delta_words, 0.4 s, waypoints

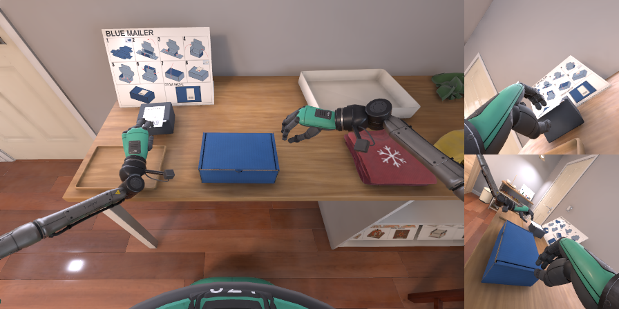R 172 449 414, -40 91 14, -84 -42 34, 5, tips 15 37 125, 21 57 125, 4 57 126, -13 57 121, -28 59 110. L -284 502 489, -9 51 86, 3 86 -51, 29, tips 15 -25 125, 24 -68 125, 6 -69 126, -10 -40 66, -21 -39 60. Base. Head 0 49. Camera 585, 0 79 61, 100 0 0

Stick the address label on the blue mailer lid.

R up 1 cw 1 open 1t500500500i500500500m500500500r500500500l500500500 L left 4 down 5 away 32 tipaway 0 close 1t501499500i500500500m500499499r500500501l501500499 B500500500 E500499
